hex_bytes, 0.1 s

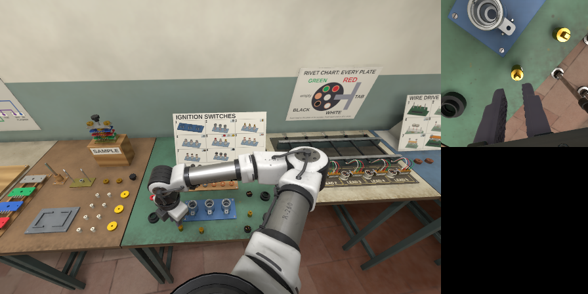R -155 609 302, 0 100 0, 80 0 -60, 19. Base. Camera 684, 0 66 75, 100 0 0

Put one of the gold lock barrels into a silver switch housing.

80D80D8428017FE64ED31800800800
